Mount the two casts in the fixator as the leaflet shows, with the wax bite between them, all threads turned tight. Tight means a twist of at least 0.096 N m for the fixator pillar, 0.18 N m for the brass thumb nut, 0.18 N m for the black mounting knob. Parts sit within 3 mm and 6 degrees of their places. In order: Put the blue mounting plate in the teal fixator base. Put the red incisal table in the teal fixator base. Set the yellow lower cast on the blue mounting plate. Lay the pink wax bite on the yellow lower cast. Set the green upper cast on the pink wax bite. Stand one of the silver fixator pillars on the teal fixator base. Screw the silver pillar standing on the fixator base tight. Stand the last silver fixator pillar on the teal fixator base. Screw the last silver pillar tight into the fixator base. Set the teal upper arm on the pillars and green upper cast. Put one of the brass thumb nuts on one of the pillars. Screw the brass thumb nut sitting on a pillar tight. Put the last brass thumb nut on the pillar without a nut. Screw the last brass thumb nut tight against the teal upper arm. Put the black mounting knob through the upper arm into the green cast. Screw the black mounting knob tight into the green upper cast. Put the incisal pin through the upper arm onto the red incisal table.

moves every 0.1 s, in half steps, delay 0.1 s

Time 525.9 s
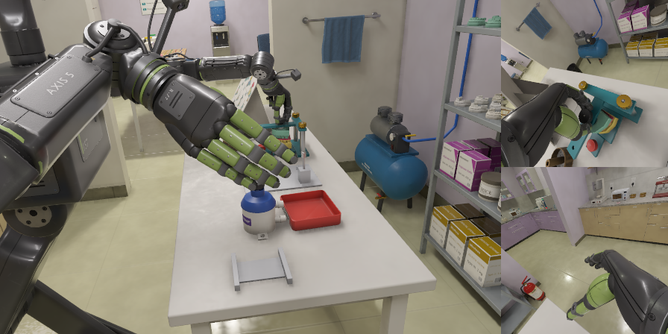C524 R497541362571564529538500408096t515488623i521606624m504606625r487607622l472604602e427538305 L514596557498600501454500411024t509475624i529441625m513432626r490459562l478460556e428549554

Lt505503500i498494500m494499500
Lt510501500i492493500m490502500
Lt513499500i489494500m488505500
Lt510497500i491497500m492506500
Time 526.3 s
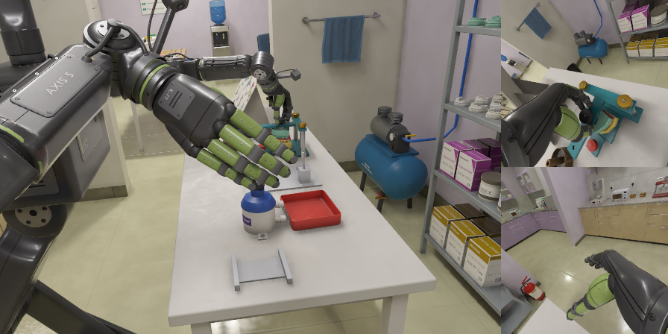C524 R497541362571564529538500408096t515488623i521606624m504606625r487607622l472604602e427538305 L514596558498600501454500411032t514479624i528434625m507430625r490459562l478460556e428549554

Lt504494499i495502499m497506499
Lt499489498i498507499m502508498
Lt497487498i499509499m504508498
Lt495491499i500508499
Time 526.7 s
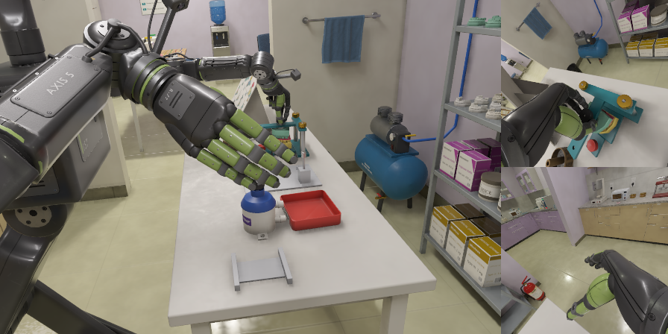C524 R497541362571564529538500408096t515488623i521606624m504606625r487607622l472604602e427538305 L514596558498600501454500411024t522474624i519433625m499437625r490459562l478460556e428549554

Lt494491499m503505499
Lt494491498i502507498m503505498
Lt494490497i503507498m504505497
Lt494490497i503508498m505505497
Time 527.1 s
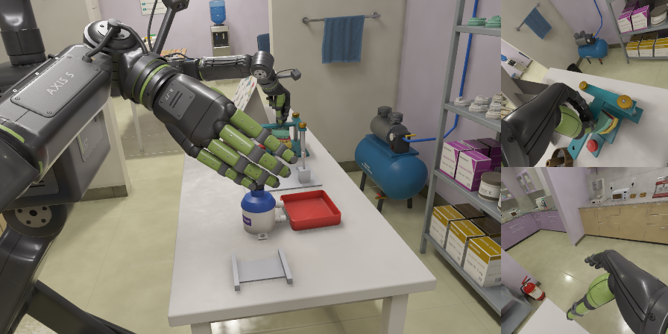C524 R497541362571564529538500408096t515488623i521606624m504606625r487607622l472604602e427538305 L514596558498600501454500411023t520474625i520436625m503436626r490459562l478460556e428549554

Lt494489497i503508499m505505498
Lt494488497i503508499m504505498
Li502508499m503506498
Lt497488498m502506498
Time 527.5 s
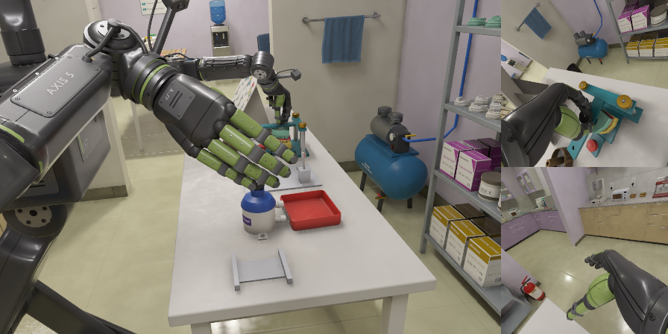C524 R497541362571564529538500408096t515488623i521606624m504606625r487607622l472604602e427538305 L514596557498600501454500411023t513475624i526439625m509433626r490459562l478460556e428549554

Lt498501500i503500500m502500499
Lt498504500i504496500m501497499
Lt499504500i504496500m500496500
Lt502503500i500495500m496498500
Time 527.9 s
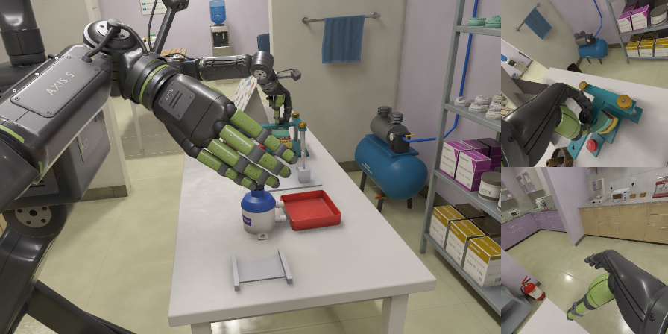C524 R497541362571564529538500408096t515488623i521606624m504606625r487607622l472604602e427538305 L514596557498600501454500411025t509476624i530440625m513432625r490459562l478460556e428549554

Lt508502500i495494500m491501500
Lt513500500i490493500m488504500
Lt512499500i490494500m490505500
Lt507495500i493499500m495505500
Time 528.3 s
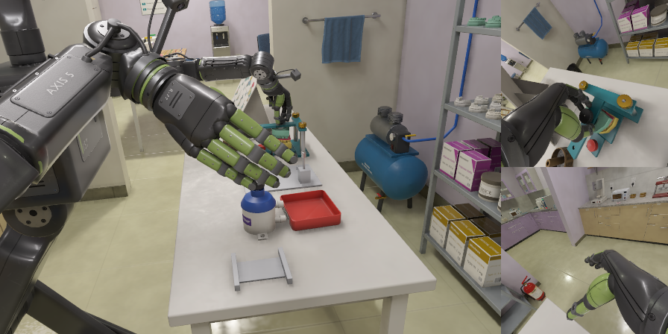C524 R497541362571564529538500408096t515488623i521606624m504606625r487607622l472604602e427538305 L514596558498600501454500411032t517479624i526432625m504431625r490459562l478460556e428549554

Lt501490499i496505500m501507499
Lt497487498i498510499m503509498
Lt494490498i500509498m503507498
Li501508498m503506498
